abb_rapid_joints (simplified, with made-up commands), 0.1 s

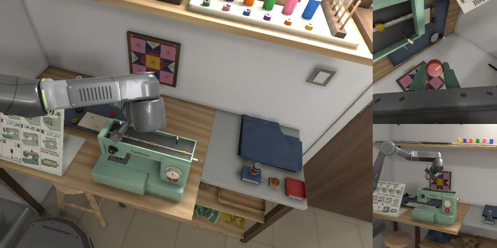R joints 58 36 57 53 101 -48, 451 -368 350, 55 60 -58, -13 75 65, 30. Torso joints 441. Base. Camera -12 -621 892, 64 5 -77, 22 -97 12
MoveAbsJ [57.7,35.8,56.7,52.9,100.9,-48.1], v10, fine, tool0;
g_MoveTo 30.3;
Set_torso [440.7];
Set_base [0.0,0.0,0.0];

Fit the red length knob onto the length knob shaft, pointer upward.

MoveAbsJ [67.5,36.6,58.2,61.2,105.1,-40.0], v400, fine, tool0;
g_MoveTo 0.0;
